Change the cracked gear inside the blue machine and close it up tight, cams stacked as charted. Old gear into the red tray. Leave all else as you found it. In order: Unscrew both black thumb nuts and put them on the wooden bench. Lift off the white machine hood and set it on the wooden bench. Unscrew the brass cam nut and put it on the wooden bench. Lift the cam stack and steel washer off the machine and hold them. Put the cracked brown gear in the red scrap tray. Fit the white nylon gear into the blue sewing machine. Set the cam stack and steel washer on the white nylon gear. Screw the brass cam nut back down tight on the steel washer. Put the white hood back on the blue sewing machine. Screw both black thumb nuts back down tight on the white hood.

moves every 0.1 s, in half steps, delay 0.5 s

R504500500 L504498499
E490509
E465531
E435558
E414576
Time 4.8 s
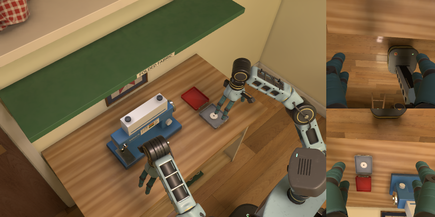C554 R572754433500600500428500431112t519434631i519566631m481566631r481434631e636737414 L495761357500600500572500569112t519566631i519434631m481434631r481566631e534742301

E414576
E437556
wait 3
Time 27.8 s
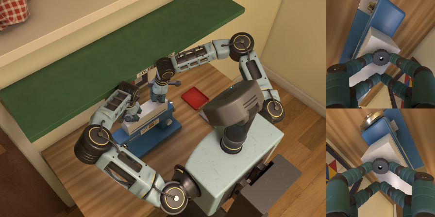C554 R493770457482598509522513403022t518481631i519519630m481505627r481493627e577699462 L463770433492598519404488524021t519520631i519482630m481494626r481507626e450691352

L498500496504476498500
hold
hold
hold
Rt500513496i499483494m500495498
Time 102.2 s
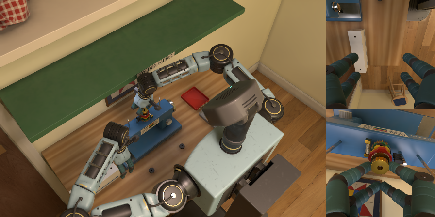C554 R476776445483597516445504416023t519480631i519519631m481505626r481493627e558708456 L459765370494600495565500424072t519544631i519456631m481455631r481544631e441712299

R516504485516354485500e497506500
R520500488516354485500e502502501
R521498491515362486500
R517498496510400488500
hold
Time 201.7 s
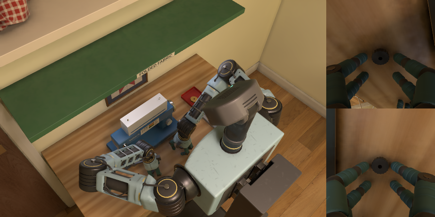C554 R523835425492600504582509444037t519473631i519525631m481526631r481474631e575736463 L491834396520598503482500598036t519526630i519474631m481474631r481527631e442734346

Rt500505500m500495500r500505500 Lt500496499i500508499m500507499r500493499
Rt500503500i500495500m500496500r500504500 Lt500493497i500515496m500513496r500487496
Rt500503499i500496499m500497499r500503499 Lt500489497i500519495m500518495r500483495
Rt500507498i500490497m500490497r500510497 Li500515495
Rt500511496i500485495m500485494r500514494 Lt500490497i500515495r500492497
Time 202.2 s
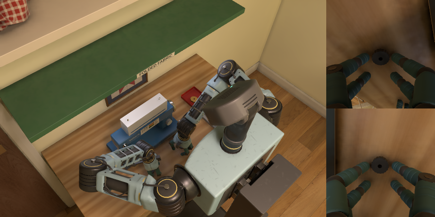C554 R522835425492600504582509444031t519478631i519525631m481523631r481477631e575736463 L491834396520598503482500598031t519522631i519475631m481476631r481523631e442734346

Rt500511496i500484494r500513494 Lt500490497r500496499
Rt500511496i500483494m500490496r500510496
Rm500495498r500505498
R501500498
hold
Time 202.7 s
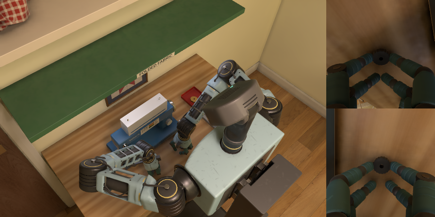C554 R523835425492600504582509444023t519482631i519522631m481514630r481487630e575736463 L491834396520598503482500598022t519520630i519481630m481493627r481508627e442734346

R501494498 L501494498
R501468498 L500470500
R500432500500498500500 L500438500500494500500
R500390500500492500500 L496402505500468500500
R500360503500486500500 L494378508500438500500
R499342504500482500500 L488360511500414500500
R499334504500480500500 L487352512500404500500e483434452
R497332503501478498500 L487346512498402499500
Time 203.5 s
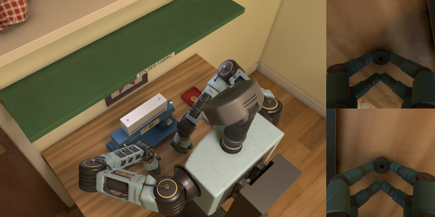C554 R522834425492600504582509444022t519483630i519521631m481506627r481494627e575735463 L491833396520598503482500598022t519519630i519481630m481493627r481507627e442734346

R498332506501478498500e535410499 L487346515498402499500
R491334513500476497500e534416495 L484346518498398499500
R479340524498474499500e529428491 L481348523498394499500
R456360549498474499500e513446490 L469358537498388499500
R432388573498474499500e492466491 L453374552500384500500
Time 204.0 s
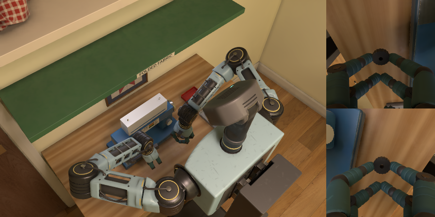C554 R522807426491600503587510451022t519483630i519521631m481506627r481494627e581720467 L489809398516598511445499584022t519519630i519481630m481493627r481507627e438723337

R408426595500476500500e465486491 L434402575500386500500
R399458606500478500500e447500491 L418430593500390500500
R406480598505480504500e447506491 L409458604502398501500
R421492583508484506500 L408476605504406501500
R446506557 L421488590507418504500
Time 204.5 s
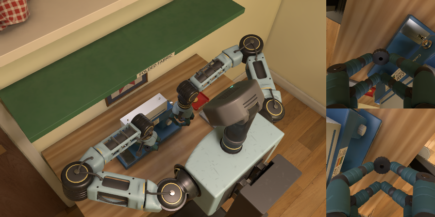C554 R519775430491600502594509466022t519483630i519521631m481506627r481494627e588704466 L485778403506598519404500526022t519519630i519481630m481493627r481507627e438709331

R469518534505494504500 L437494570509432505500
R486518517 L458506546506456505500
L475518529
L488520514
R501500498502500501500
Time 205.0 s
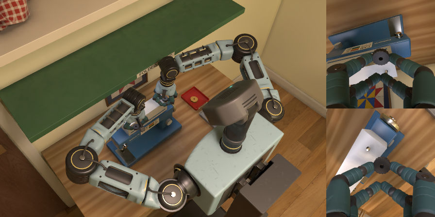C554 R500765449491600501598509481022t519483630i519521631m481506627r481494627e580703464 L468765421491598517412500453022t519519630i519481630m481493627r481507627e441703342

hold
hold
hold
R501500498
hold
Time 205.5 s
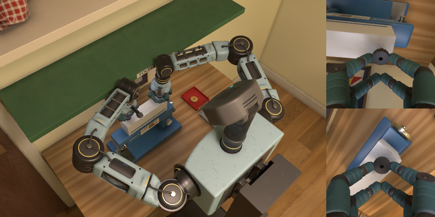C554 R496767454489599503598511484022t519483630i519521631m481506627r481494627e577705464 L459766431484597516430501428022t519519630i519481630m481493627r481507627e444703350

hold
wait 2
R503502497 L501500498
R503506497502500501500 L501504498
R503508497 L501508498
R503510497 L503510500
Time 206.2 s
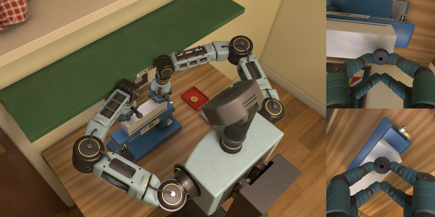C554 R496768454489599503598512484022t519483630i519521631m481506627r481494627e577705464 L459767431484597517430501428022t519519630i519481630m481493627r481507627e444704350

R503512497 L503510500
R501512498 L501510498
R501510498 L501508498
hold
hold
hold
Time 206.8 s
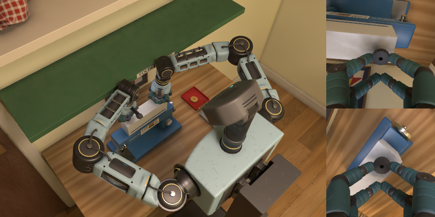C554 R496769453488599504598512484022t519483630i519521631m481506627r481494627e577705464 L459768431484597517430500428022t519519630i519481630m481493627r481507627e444704350

R500500500500514503500t500512495i500481493m500493497r500507497 L504500498500514500500t499489496i500518493m500504498r500496498e500498500
R497500500498532506500t500513495i500480493 L506500500499534502500i500519493m500505498r500495498
R495500503495562509500 L510500503495562506500t500488497
R490500505490586512500e498496499 L513502506492586509500
R488498511487614515500e501492498 L517502504488612514500
R488498514486632517500e497492497 L521502503489632517500
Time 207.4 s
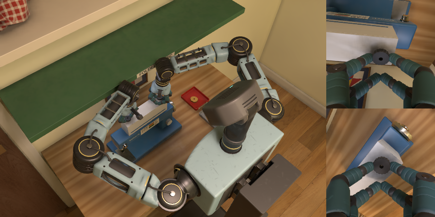C554 R496771453489599504598512484022t519483631i519521630m481506627r481494627e577706464 L459769431483597517430501428022t519519630i519481630m481493627r481507627e444705350

R492498519484644518500e501492498 L523502498487644518500
R495496522486650520500e497492497 L524504494486650520500
R499498523485652521500e501492498 L522504490484650518500
R503498524485652521500e497492497 L520504486484650518500
R510498522485650521500e501492498 L517504483484652518500
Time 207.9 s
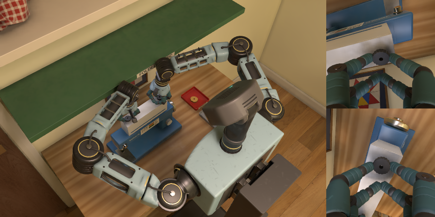C554 R494770454485599505581515444022t519483631i519520630m481506627r481494627e577705464 L460769433488597519406495465022t519519631i519481630m481494627r481506627e444705350

R514498520483650520500e500490497 L514504480486652520500t500487495
R517500517484652518500 L508504478487652518500
R521500513484652518500 L504502477487652518500
R523500510484652518500 L498502477486652520500
R526502504483650520500e498496499 L495502478486652520500
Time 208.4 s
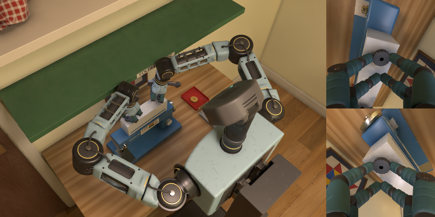C554 R492770459481597513491511401022t518483631i519520630m481506627r481494627e577703464 L465770432496598518423485562022t519520631i519482630m481494627r481506627e443707350

R525502498483650520500e497494497 L491502479486650520500
R524502494484652518500t500511497i500478492r500507497e497494497 L487500481484650518500
R522502490484652518500e494496498 L483500486484650518500
R520502486484652518500e494498498 L481498489484652518500
R516502482484652518500e494498498 L478498495484652518500
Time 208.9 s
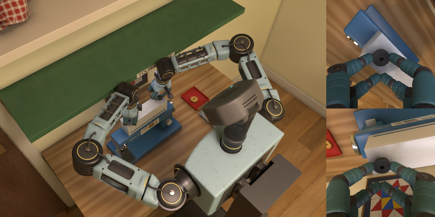C554 R496770463487597520409496459022t518484630i519521631m481506627r481494627e578702463 L466771427498599510519490598022t519520631i519482630m481494627r481506627e443708349

R513504479484652518500t500510497i500480492m500494498r500506498e496500499 L479498497483652520500
R508504478484652518500t500509497i500481493m500495498r500504498e493502499 L480496504483650520500
R504504477486652517500t500508498i500482494m500496499r500503499e496498499 L481496510483650520500
R498502477487652518500t500507498i500484494m500498499r500502499e494498498 L483496514484650518500t499490497i501521492
R494502479487652518500i500485494m500499499r500501499e497496497 L486496517486652520500
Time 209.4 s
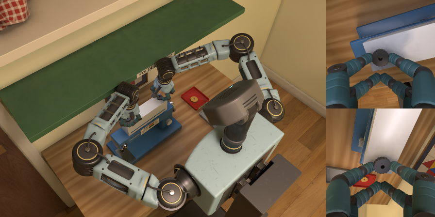C554 R501770461495598518421485560022t518484630i519522631m481506627r481494627e577700463 L463771424493600505595506531021t519518630i519481631m481494627r481506627e443708349

R490502481486652520500t500506498i499486495m500500499r500501500e497496497 L492496519486652520500
R486502483484644518500i499488496m500501500r500499500e497496497 L496496520487644518500
R489500488490604512500t500508497i499486495m500498499r500502499 L498496514491604513500
R495500493494558508500t501511497i499483494m500494498r500505498 L501498508495558509500
Rt501512496i499480493m500492497r500508497
